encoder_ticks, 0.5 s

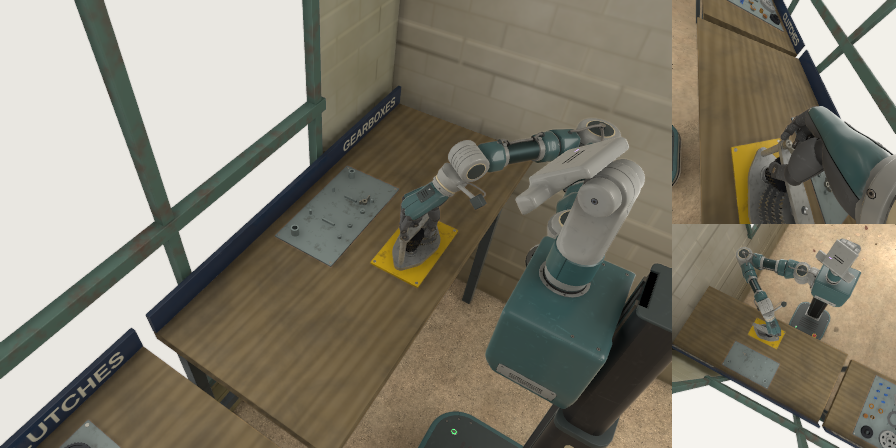R joints 75 83 -72 136 88 -56 4, 385 -170 143, 1 1 -100, 65 76 1, 25, tips 15 17 124, 16 72 125, 7 43 74, -10 41 66, -21 39 60. Torso joints 649. Base. Camera 64 644 1091, 39 -56 -73, -82 -57 0
2897,2993,1231,3600,3053,1410,2093,25,15,17,124,16,72,125,7,43,74,-10,41,66,-21,39,60,649,0,0,2048

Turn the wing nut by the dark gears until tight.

2936,2974,1186,3551,3067,1415,2058,29,16,18,124,15,80,125,7,44,73,-10,41,66,-21,39,60,650,0,0,2048
